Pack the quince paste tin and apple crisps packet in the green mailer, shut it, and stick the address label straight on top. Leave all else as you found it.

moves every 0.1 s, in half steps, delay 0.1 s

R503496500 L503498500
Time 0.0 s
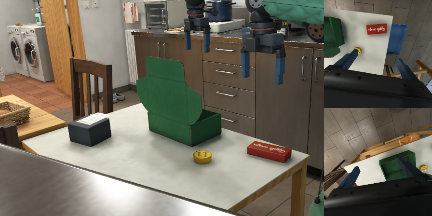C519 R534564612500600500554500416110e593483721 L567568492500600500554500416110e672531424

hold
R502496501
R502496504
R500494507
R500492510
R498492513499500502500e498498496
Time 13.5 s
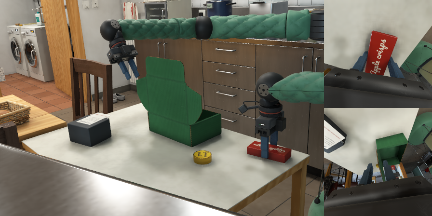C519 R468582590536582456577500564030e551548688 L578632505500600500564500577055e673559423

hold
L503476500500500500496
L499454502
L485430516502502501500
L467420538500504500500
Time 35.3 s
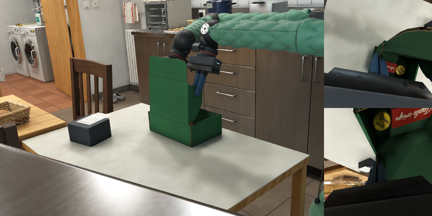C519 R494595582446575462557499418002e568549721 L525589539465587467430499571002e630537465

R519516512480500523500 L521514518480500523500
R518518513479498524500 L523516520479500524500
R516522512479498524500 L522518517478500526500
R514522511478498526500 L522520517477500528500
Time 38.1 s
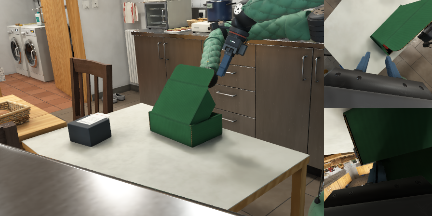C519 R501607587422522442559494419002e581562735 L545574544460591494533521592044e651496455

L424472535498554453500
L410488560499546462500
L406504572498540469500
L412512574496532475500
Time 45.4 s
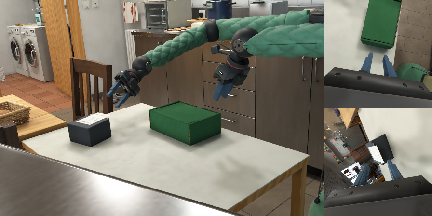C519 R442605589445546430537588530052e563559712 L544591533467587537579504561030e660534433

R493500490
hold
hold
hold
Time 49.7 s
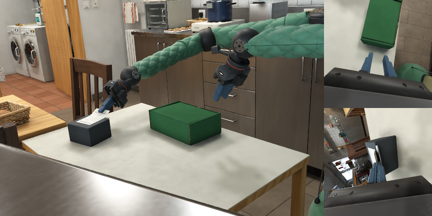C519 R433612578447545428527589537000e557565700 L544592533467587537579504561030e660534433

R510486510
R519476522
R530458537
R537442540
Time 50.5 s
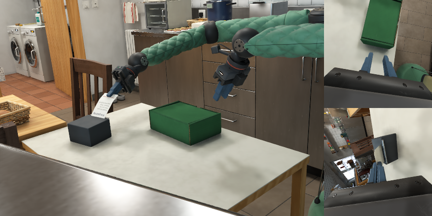C519 R443597588446545429528589536000e564556715 L544591533467587537579504561030e660534433

R620480473506512495500
R624488465508512493500
R630490463508512493500
R629490461506512492500 L502496501
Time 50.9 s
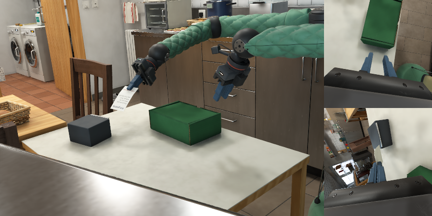C519 R469592583442551437535586538000e571553724 L544592533467587538579504561030e660534433

R633490462506512492500 L490500510
R629488464508512493500 L477504520501500498500
R628488463508514493500 L452510541
R628492463508514493500e479498474 L428514559502500497500
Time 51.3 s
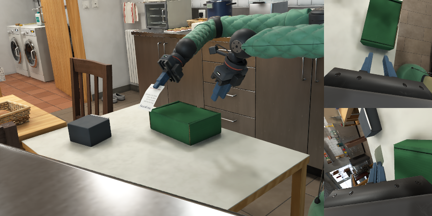C519 R492591576439556444541583538000e572553725 L541592535467587538579503561030e657535435

R610510473506510495500e480502473 L413518573504500498500
R591532485505506494500e485508476 L411520576504500498500
R564554498504504495500 L418524573504498498500
R538560509 L431528566501498498500
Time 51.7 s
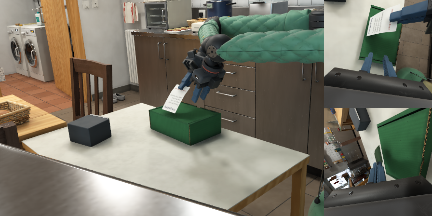C519 R516595570438561451548579538000e569554722 L522597551470587540579499561030e637541454

R524558511 L448534559
R517548510 L462538554
R512538507 L472534541
R509528504 L480528533
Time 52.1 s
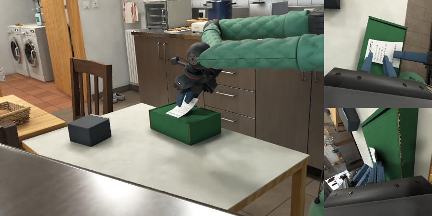C519 R520606572438562452549579538000e570557723 L512604562471587540579498562030e630545464

R506516499 L488516519
hold
R503498500
hold
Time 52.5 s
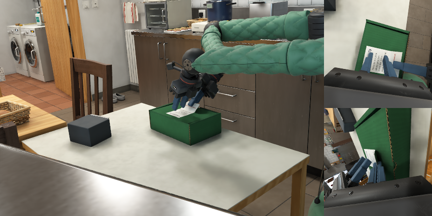C519 R521610573438562452549579538000e570559723 L509609567470587540579498562030e627548469

hold
hold
L503508500e490516513
L502516497e493522510
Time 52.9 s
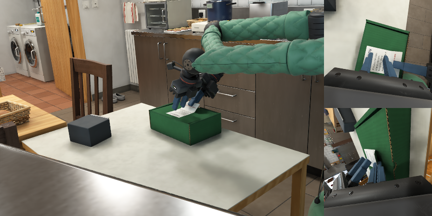C519 R521610573438562452549579538000e570558723 L509609567470587540579499562030e626548469

L502516497502502501500e490522510
L501512498
L503504500
L503506500
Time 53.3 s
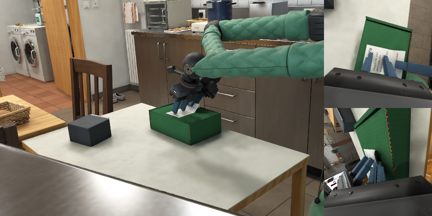C519 R521610573438562452549579538000e570558723 L509612567470586541579498561029e627549469

hold
hold
R500490497499500502512 L503506500
R498488496499500502516
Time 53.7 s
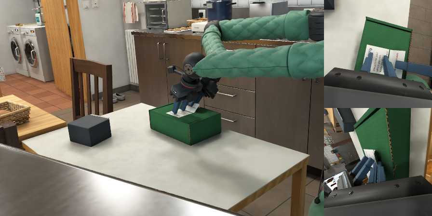C519 R521610573438562452549579538000e570558723 L509612567470586541579499561029e627549468

R498488496
hold
R503496500
R504494501
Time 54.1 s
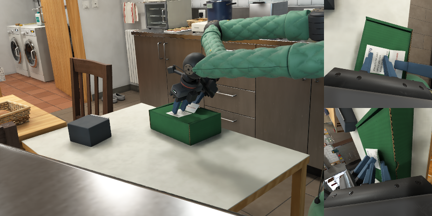C519 R520609573438561452548579538016e570558723 L509612567470586541579499561030e627549469

R514486508
R524472518500500500509
R537450530
R540434540500500500524 L504502501
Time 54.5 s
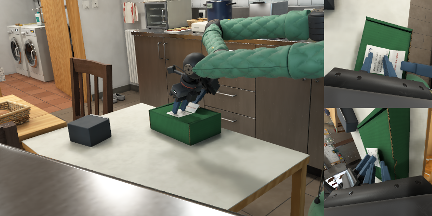C519 R525604576438561452548579538025e573557727 L509612567470586541579499561030e627549469

R507430560 L506490502
R466432579500500500511 L511476506
R433436590 L527472520
R419440592500500500512 L543480532
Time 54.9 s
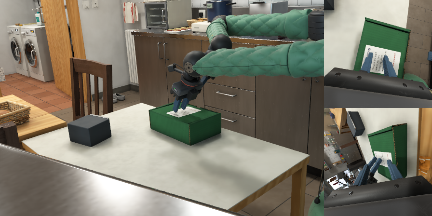C519 R522592589438561452548579538051e581553736 L510610567470586541579499561030e627548468

R415444591 L538502529
R413446590500500500512 L524518515
R412446591 L511522506
R416448589500500500505 L504516501
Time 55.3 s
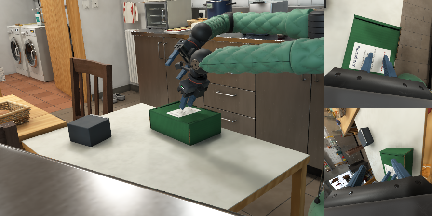C519 R502580610438562452549579538075e595550748 L517612572470586541579499561030e628547467

R435458571 L503508500
R457470548 L503506500
R480484523
hold
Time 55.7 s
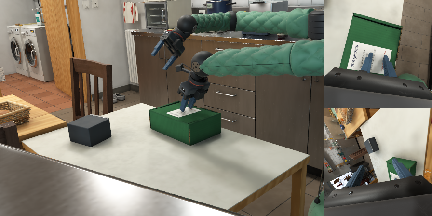C519 R492574622438562451549579538080e599550751 L517612572470586541579499561030e628548467

L503506500496500502500
L504506501492500507500
L504506501491500508500
L504504501493500510500
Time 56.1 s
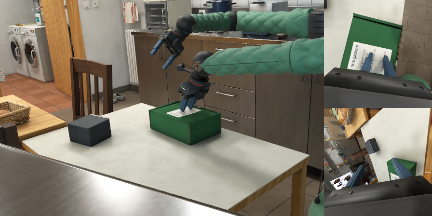C519 R492574622438562452549579538080e599550751 L517612572466586538579504561029e628546467

L503504500495500506500
hold
hold
L503488500
L504466498497500500503
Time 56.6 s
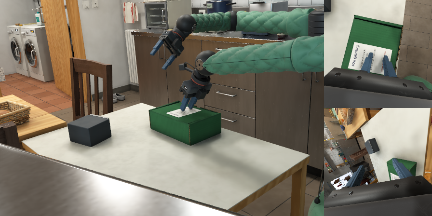C519 R492574622438562452549579538080e599550751 L517612572463586536579508561030e628544467

L514436488e505466496
L530420473499500502514
L552422447500500500500
L569436424500500500511
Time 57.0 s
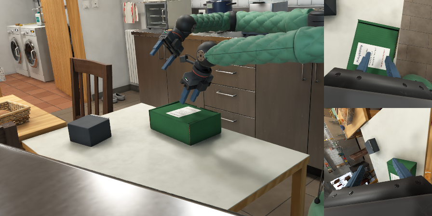C519 R492574622438562451549579538080e599550751 L520600569463586535579509561044e633535460

L576442415
L578446416501500498511
L578446419e569480434
L578444416498500499510e576476435
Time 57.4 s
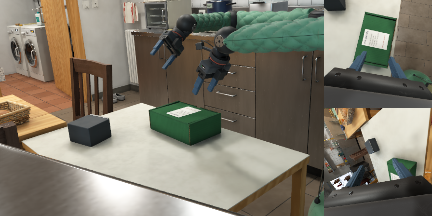C519 R492574622438562452549579538080e599550751 L533590554463586535579509561066e645531447

L575444419e574480441
L573446422500500500505e575488443
L557460440e554496461
L538474459e531502478
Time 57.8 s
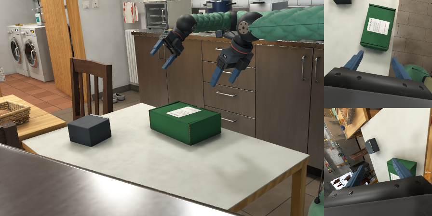C519 R492574622438562452549579538080e599550751 L549578535462586535578509561081e665524430

L520486480e512504491
Le497506500
hold
hold
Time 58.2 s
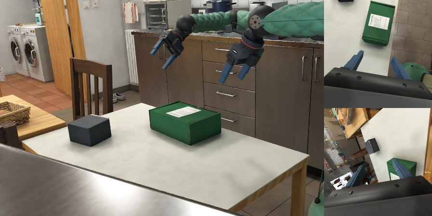C519 R492574622438562452549579538080e599550751 L553576531463586535579509561081e668524429

hold
hold
hold
hold
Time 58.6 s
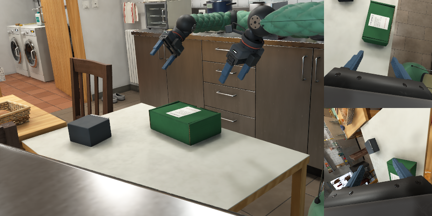C519 R492574622438562452549579538080e599550751 L553576531463586535579509561081e668524428

hold
hold
hold
hold
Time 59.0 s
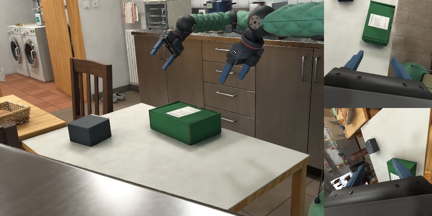C519 R492574622438562452549579538080e599550751 L553576531463586535579509561081e668524428

hold
hold
hold
hold
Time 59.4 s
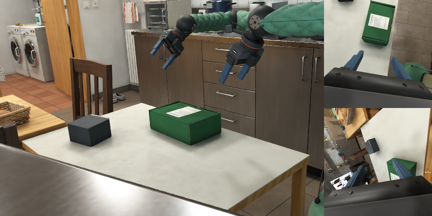C519 R492574622438562452549579538080e599550751 L553576531463586535579509561081e668524429

done
